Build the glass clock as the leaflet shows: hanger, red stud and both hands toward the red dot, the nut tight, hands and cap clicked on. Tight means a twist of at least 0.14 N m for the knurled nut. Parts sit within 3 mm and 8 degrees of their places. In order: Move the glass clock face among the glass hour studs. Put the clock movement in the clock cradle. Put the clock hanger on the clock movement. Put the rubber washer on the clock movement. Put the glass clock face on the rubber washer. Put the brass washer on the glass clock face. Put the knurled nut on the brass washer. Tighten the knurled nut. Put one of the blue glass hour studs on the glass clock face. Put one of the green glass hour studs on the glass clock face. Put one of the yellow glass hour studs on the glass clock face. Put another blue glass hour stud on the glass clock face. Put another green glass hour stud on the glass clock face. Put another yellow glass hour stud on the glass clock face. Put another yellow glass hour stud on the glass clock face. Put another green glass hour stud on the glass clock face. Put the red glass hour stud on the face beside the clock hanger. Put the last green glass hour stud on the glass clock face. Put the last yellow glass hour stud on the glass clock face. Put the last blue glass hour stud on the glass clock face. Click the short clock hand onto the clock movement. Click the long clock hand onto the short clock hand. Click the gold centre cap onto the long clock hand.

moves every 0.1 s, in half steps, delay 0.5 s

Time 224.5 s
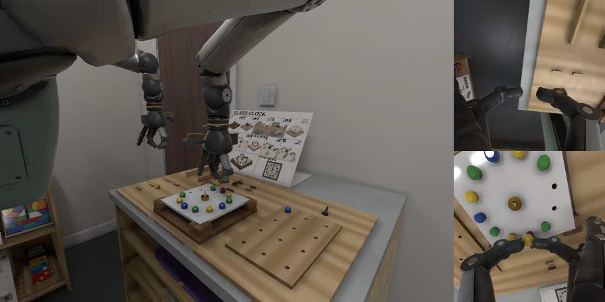C512 R489554398501600500452500588011t500484629i523588640m500512631r477586642e521456339 L432542459500600499575500434018t500519629i523397629m500483630r477398629e363448448

hold
hold
hold
R502498496
hold
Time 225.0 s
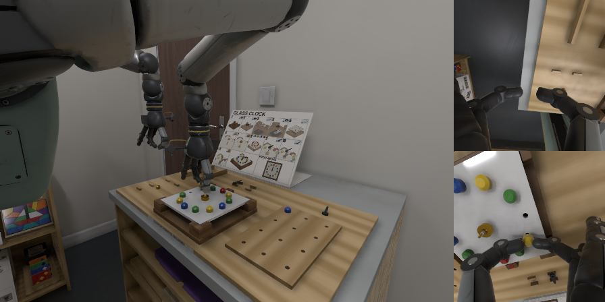C512 R481558402501600501450499586011t500484629i523588640m500512631r477586642e518459343 L433542458500600499575500434018t500519629i523397629m500483630r477398629e363448448

R502498496
hold
hold
hold
R499502497
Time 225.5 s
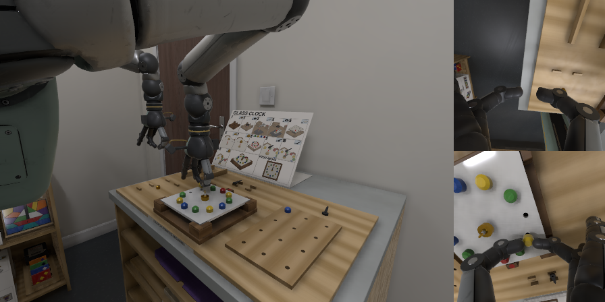C512 R482558402500600501450499586011t500484629i523588640m500512631r477586642e519459343 L433542458500600499575500434018t500519629i523397629m500483630r477398629e363448448

R497506496
R497510496
R499510497
R501508498
R501504498
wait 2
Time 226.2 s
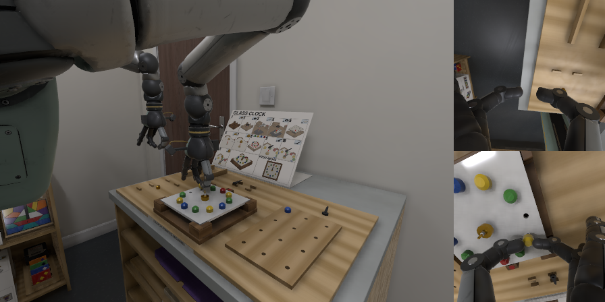C512 R481559402500600501450499586011t500484629i523588640m500512631r477586642e519459343 L433542458500600499575500434018t500519629i523397629m500483630r477398629e363448448

Ri500499500r500505497
R499496497t500501499m500498499r500502499
Rt500499500i500501500m500501500r500499500
R500494496r500498501
R504478496t500499500
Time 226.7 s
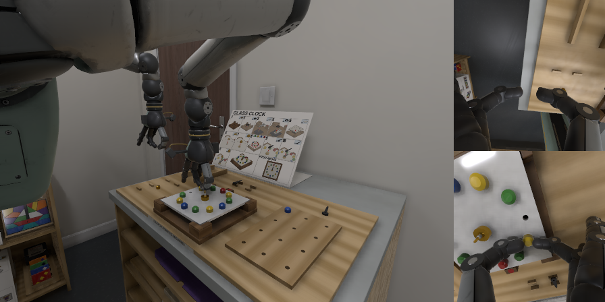C512 R481561402501600501450499586011t500484629i523588640m500512631r477586642e519460344 L433542458500600499575500434018t500519629i523397629m500483630r477398629e363448448

R517460493t500497500i500504497m500505500r500505497
R557466480r500511492
R601484464t500499500i500512491r500510493e542486438
R629496453r500510492e549492426
R634502451r500507494e546500427
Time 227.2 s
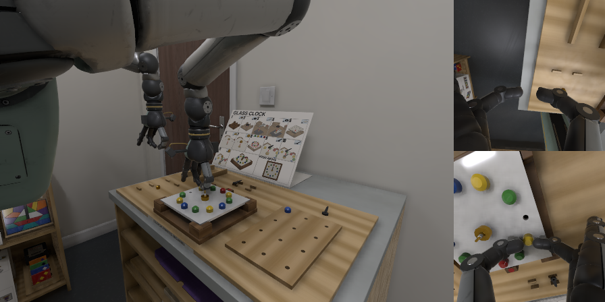C512 R482559402501600501450499586012t500483629i523589640m500513631r477586642e519459343 L433542459500600499575500434018t500519629i523397629m500483630r477398629e363448448

R632508452i500506494r500504496e538504434
R629512453r500504496
R624522455i500504496r500503498
R613532458i500504496
R580540471i500504496r500504496
